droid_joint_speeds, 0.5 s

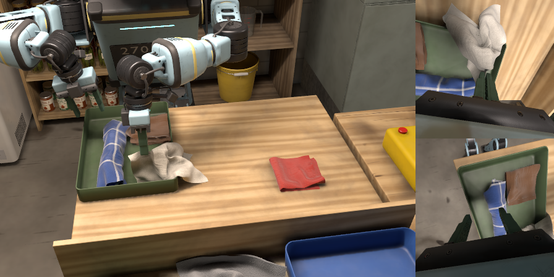R joints 134 53 -94 121 108 -82 68, 418 -186 121, -6 19 -98, 1 98 19, 62. L joints 125 1 -89 63 84 -88 -28, 611 -34 111, 20 0 -98, 98 -1 20, 2. Torso joints 369. Base. Camera 1494 21 832, -78 10 -62, 14 99 -1

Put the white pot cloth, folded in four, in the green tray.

[0.00, 0.00, 0.00, 0.00, 0.00, 0.00, 0.00, 0.44, -0.11, -0.03, -0.06, -0.08, 0.05, 0.04, -0.05, 0.85, 0.001, 0.000, 0.000, 0.000]
